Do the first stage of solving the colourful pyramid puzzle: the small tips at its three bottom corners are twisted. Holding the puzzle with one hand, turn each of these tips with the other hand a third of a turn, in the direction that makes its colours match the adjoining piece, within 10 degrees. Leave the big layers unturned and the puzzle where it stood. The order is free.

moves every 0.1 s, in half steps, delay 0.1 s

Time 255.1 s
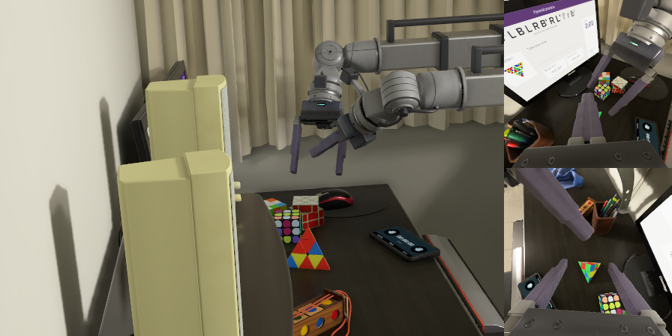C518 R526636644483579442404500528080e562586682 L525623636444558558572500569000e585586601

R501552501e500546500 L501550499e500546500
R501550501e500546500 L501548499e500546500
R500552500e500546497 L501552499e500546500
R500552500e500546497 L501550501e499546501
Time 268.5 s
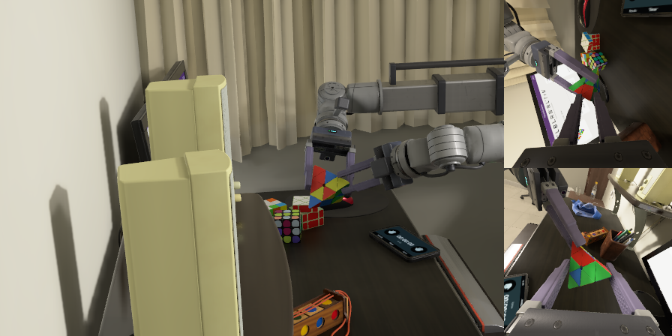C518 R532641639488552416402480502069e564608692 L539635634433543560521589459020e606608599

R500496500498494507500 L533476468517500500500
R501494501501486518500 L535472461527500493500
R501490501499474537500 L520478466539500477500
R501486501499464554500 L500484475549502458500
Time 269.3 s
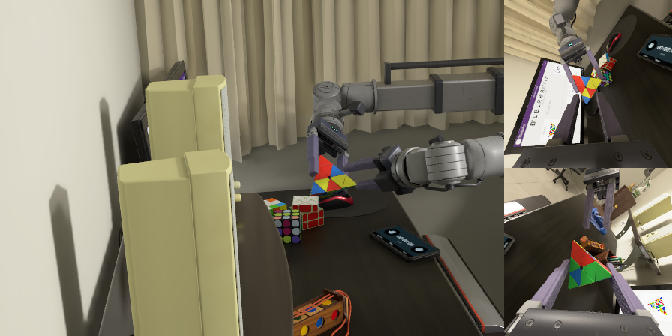C518 R532637639493546412435431469069e562608694 L541629624450533580559580503033e599608582

R501480501496452582500 L476486487541512430500
R501480501495454583500 L476484487536512428500
R501480501493456582500 L478482488529512430500
R501480501493460579500 L479482493525514434500
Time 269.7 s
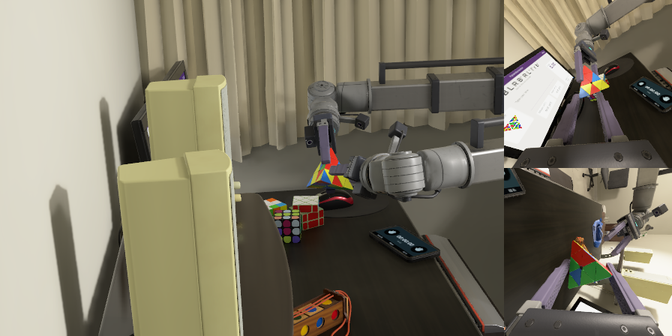C518 R532633639498540408503408460069e558608696 L536626621476528593593533514033e575608570

R501484501493468568500 L482488507516512445500
R503488500495476549500 L484496524508508459500
R503492500497486528500 L489506541499504476500
R501494501498494513500 L494510548496502490500
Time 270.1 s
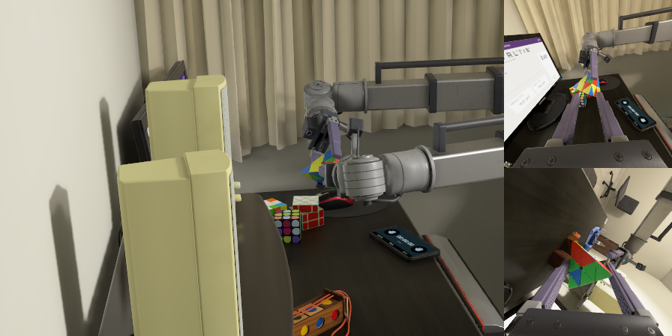C518 R532631639500537407543416467069e557608697 L532625625490528596600502509033e563608572

R501496501 L497510540494500497500
L500506528
hold
L501500504499500501500
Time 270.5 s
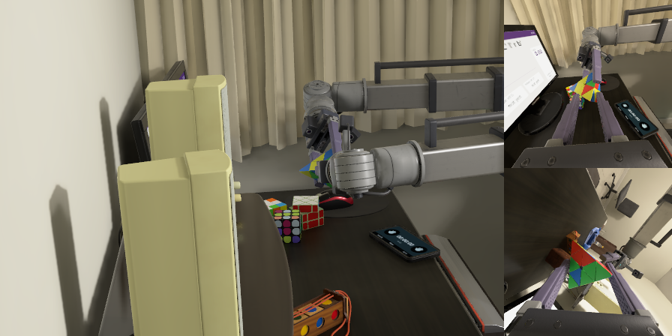C518 R532631640500536407545417468069e557608697 L532627631491530595600501509033e562608577

hold
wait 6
L501498499500500500497
hold
hold
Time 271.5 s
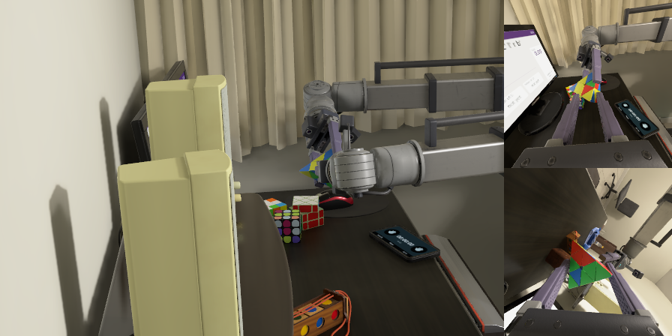C518 R532631640500536407544416468069e557608697 L532627631491531595600501509033e562608577

L501498501500500500497
hold
L501498501500500500497
L501498499500500503500
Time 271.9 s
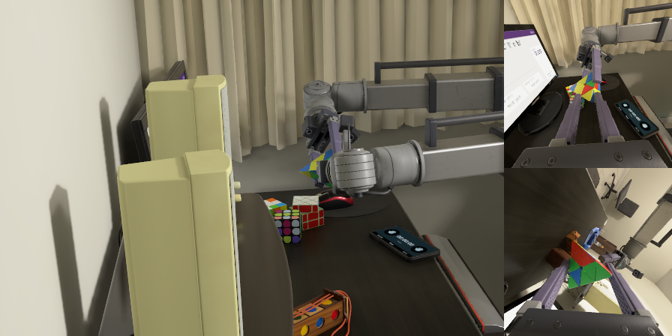C518 R532631640500536407544416468069e557608697 L532627631491531595600501509026e562608577

L501498499500502506497
L501498501498504513500
L501498501498508524497
L501496501497514542500
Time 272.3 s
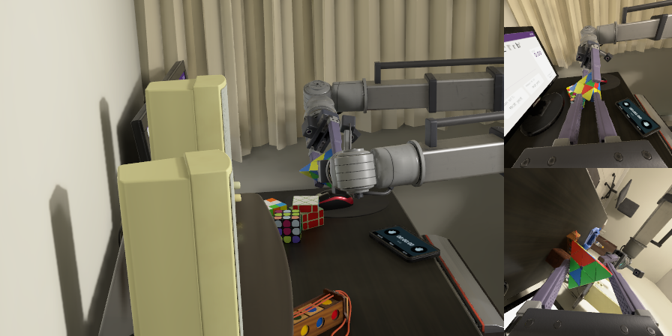C518 R532631640500536407544417467069e557608697 L532627631491531595599508507021e562608577

L501496501495520564500
L503496503493524582500
L503496503492528595500
L503496503490532602500
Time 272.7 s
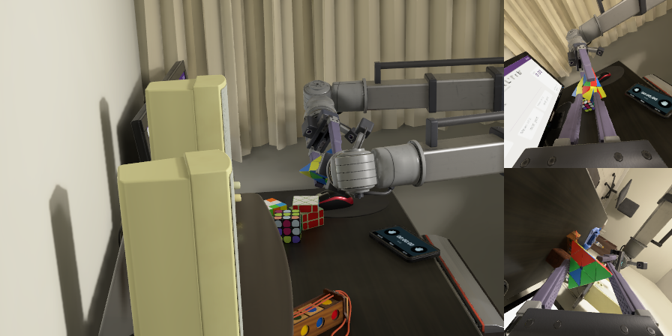C518 R532631640500536407544416468069e557608697 L532627631490530595584553492020e563608577

L503496503489532603500
L504498501489532603500
L504498501489532603500
L504498501489532603500
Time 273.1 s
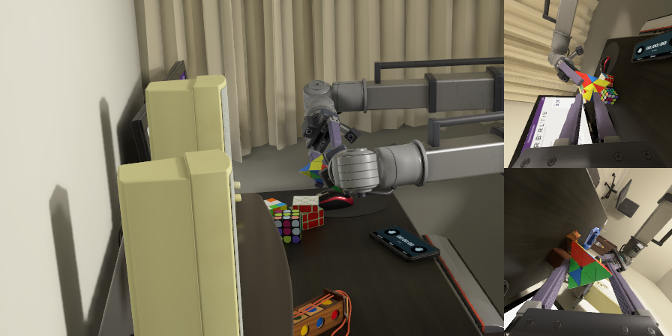C518 R532631640500536407544416468069e557608697 L532627631490529595533591475020e563608577

L504500501489530600500
L504500501490526582500
L503500503492518555500
L501500501495510530500
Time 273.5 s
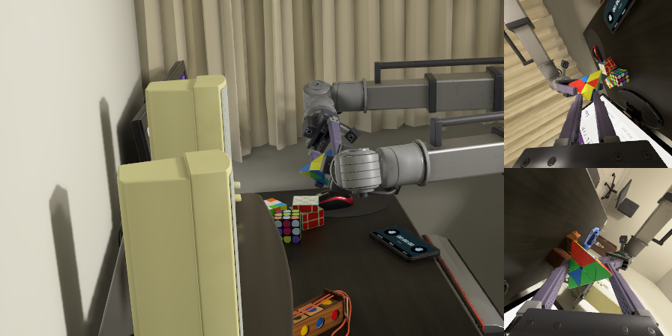C518 R532631640500536407544417468069e557608697 L533627631490529595459586469020e564608577

hold
hold
L501498501500500500500
hold
L501496496500500500512
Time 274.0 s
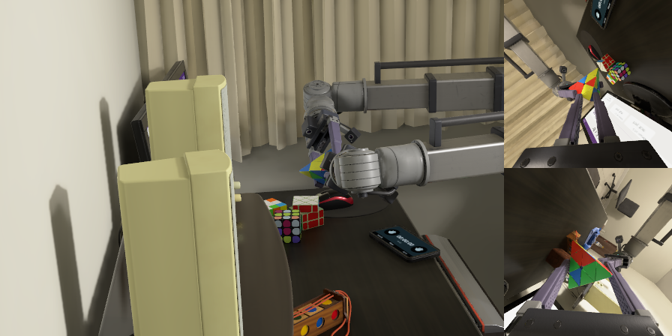C518 R532631640500536407544417468069e557608697 L533627631490530595451582469020e564608577

L502494484503500500500
R503500500500500506500 L505490470504498499500
R501508501505500514500 L506490458504498496500
R500520500512498530500 L506498460502496487500
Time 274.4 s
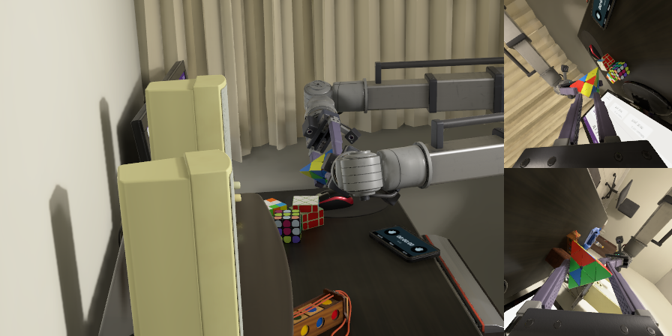C518 R532631640500537407547418467069e557608697 L534626627490528595452583471025e564608574

R499534499521496547500 L503510475496494479500
R500544500529492564500 L500522492492492474500
R499550501537488576500 L499528501488492470500
R499552501544482580500 L500532506488490467500
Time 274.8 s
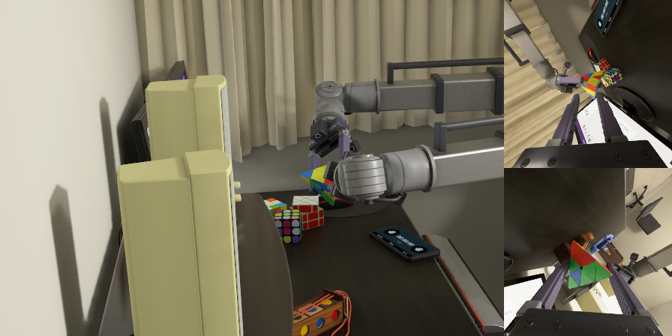C518 R532639639488549414574446459069e563608694 L534629622490533594466588466032e564608570

R499550501551476581500 L500532506486488466500
R500546503557470581500 L500532506486488469500
R500540503560464579500 L500532506486488469500
R500534503565458576500 L498530507486486469500
